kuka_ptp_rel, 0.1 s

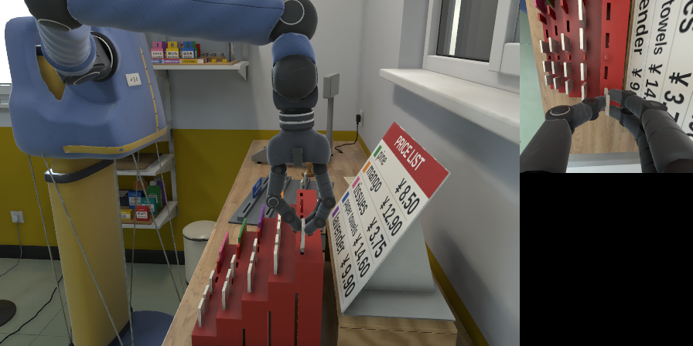R joints 117 56 -128 70 -77 19 95, 844 -688 258, 7 1 -100, 99 14 7, 0, tips 0 -10 176, 15 12 178, -15 13 177. Torso joints 832. Base. Camera 950 -1421 586, -23 92 -30, 97 24 -1

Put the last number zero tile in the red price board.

PTP_REL {A1 -0.20, A2 0.07, A3 0.06, A4 0.07, A5 0.17, A6 -0.11, A7 0.07}
SET_thumb({thumb_x 0.0, thumb_y -1.1, thumb_z 1.0})
